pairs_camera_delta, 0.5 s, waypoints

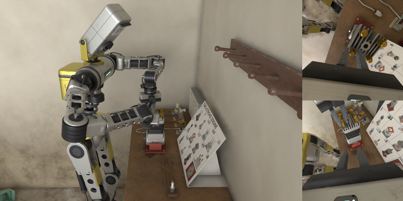R -8 115 1236, 12 30 95, 99 7 -14, 28. L -6 69 1405, -1 92 39, 97 -9 24, 25. Base. Camera 830, 1 -92 -38

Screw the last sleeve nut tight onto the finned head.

R: position x=+0 y=+0 z=+0 | L: position x=+1 y=+2 z=+0 rotation rx=+0.7 ry=-55.4 rz=-23.5 | base forward=+0 left=+0 turn_left=+0.0
